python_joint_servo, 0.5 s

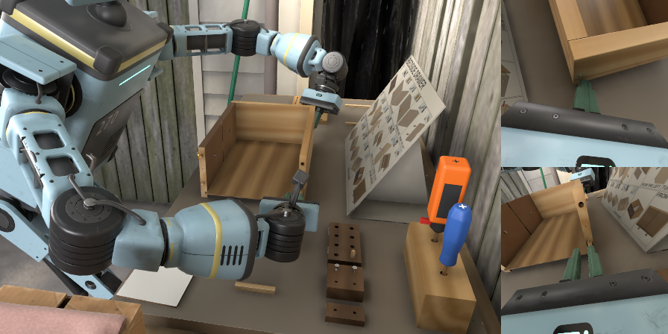R joints 96 47 -82 80 -23 54 -96, 566 -133 67, 1 97 -24, 100 -1 0, 14. L joints 121 41 -102 65 132 -84 79, 575 243 68, -28 -53 -80, -88 48 -1, 0. Torso joints 347. Base. Camera 618 -916 551, -16 87 -46, 98 18 0
right.servo_j([1.678, 0.823, -1.432, 1.404, -0.404, 0.937, -1.680])
right.gripper.move(0.014)
left.servo_j([2.114, 0.712, -1.784, 1.129, 2.312, -1.464, 1.380])
left.gripper.move(0.000)
torso.move(0.347)
base.move(0.000, 0.000, 0.000)

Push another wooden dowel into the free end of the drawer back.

right.servo_j([1.677, 0.784, -1.431, 1.405, -0.413, 0.925, -1.672])
left.servo_j([2.108, 0.705, -1.773, 1.141, 2.320, -1.448, 1.392])
